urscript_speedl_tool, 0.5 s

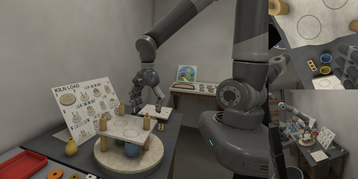R 66 245 679, 3 100 8, -77 -2 64, 98, tips 0 -62 176, 30 60 178, 0 60 178, -30 59 178. Base. Camera 441, 0 24 97, 100 -2 0

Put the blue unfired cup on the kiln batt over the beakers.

speedl(in_tool([-0.142, 0.106, 0.183, 0.02, 0.13, -0.33]), a=5)
rq_move(89)
set_thumb([0.000, 0.000, 0.000])
set_index([0.000, 0.000, 0.000])
set_middle([0.000, 0.000, 0.000])
set_ring([0.000, 0.000, 0.000])
set_base([0.000, 0.000, 0.000])
